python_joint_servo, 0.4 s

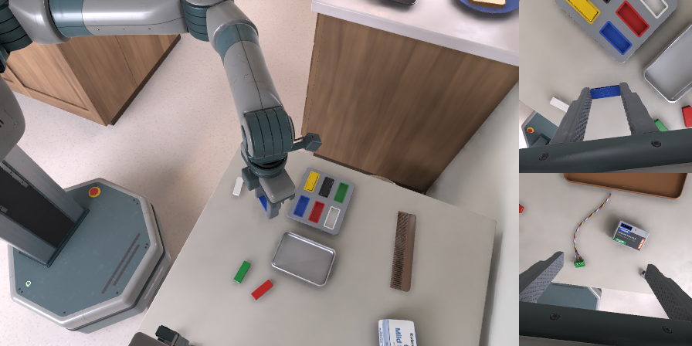R joints 98 32 -82 78 94 -104 47, 698 -225 158, 0 0 -100, 0 -100 0, 128. L joints 92 28 -88 80 91 -93 103, 700 165 50, -1 0 -100, 78 -63 0, 45. Torso joints 614. Camera 834 -151 791, -21 44 -87, 92 40 -1
right.servo_j([1.718, 0.562, -1.432, 1.361, 1.646, -1.807, 0.816])
right.gripper.move(0.128)
left.servo_j([1.605, 0.487, -1.539, 1.396, 1.593, -1.623, 1.797])
left.gripper.move(0.045)
torso.move(0.614)

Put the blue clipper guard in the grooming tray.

right.servo_j([1.719, 0.562, -1.432, 1.361, 1.647, -1.808, 0.816])
left.servo_j([1.600, 0.445, -1.532, 1.185, 1.567, -1.627, 1.019])
left.gripper.move(0.035)
